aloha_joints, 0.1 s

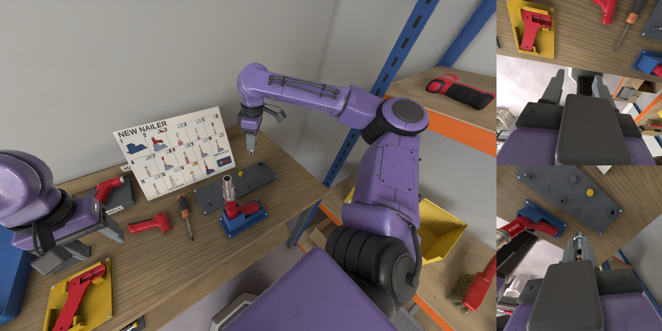R joints 133 60 60 100 -31 -116 32, 489 -316 251, 0 0 -100, 67 -75 0, 15. L joints 142 43 59 119 -25 -98 90, 399 142 252, 2 1 -100, -6 -100 -1, 56. Torso joints 705. Base. Head -34 46. Camera 117 -46 622, 57 -39 -72, -57 -82 0
[2.481, 0.755, 1.037, 2.078, -0.444, -1.714, 1.569, 0.59, 2.321, 1.055, 1.045, 1.753, -0.534, -2.025, 0.563, 0.15, 0.705, 0.000, 0.000, 0.000, -0.601, 0.803]

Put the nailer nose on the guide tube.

[2.484, 0.756, 1.038, 2.076, -0.440, -1.718, 1.569, 0.59, 2.372, 1.018, 1.108, 1.823, -0.403, -2.107, 0.527, 0.00, 0.703, 0.000, 0.000, 0.000, -0.599, 0.802]
